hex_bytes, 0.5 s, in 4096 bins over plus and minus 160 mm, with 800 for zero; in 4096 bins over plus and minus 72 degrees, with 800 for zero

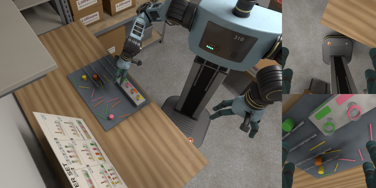R -90 848 663, -34 94 2, 3 3 -100, 110, tips 19 -64 132, 19 62 132, -19 63 132, -19 -64 132. L 333 594 270, 0 100 0, -88 0 47, 112, tips 19 66 131, 19 -66 131, -19 -66 131, -19 66 131. Base. Camera 965, 3 85 53, 100 -4 0

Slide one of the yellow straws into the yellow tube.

7CC80579A8008008002D480089F80280076B80380076F8048008977FF800800800800800800000800800800800800800800800800800800800800800800
